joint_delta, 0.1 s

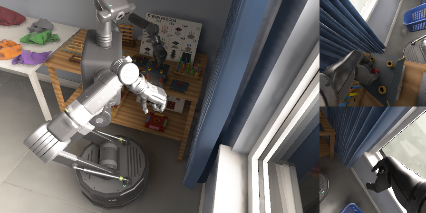R joints 80 121 -23 141 123 -82 28, 206 -336 1129, 0 0 -100, 100 9 0, 23, tips 15 20 125, 15 73 125, 7 44 74, -10 40 66, -22 39 59. L joints 47 96 -55 128 111 -47 -43, 312 301 885, 0 0 -100, -43 90 0, 5, tips 15 -31 124, 16 -56 125, 7 -45 63, -10 -42 56, -22 -42 51. Torso joints 249. Base. Camera 105 -950 1757, 14 70 -70, 99 -12 8

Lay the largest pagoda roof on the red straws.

Rt500500500i500500500m500500500r500500500l500500500 L494497495499493508498495t501488497i502512495m500500500r500501500l500500500
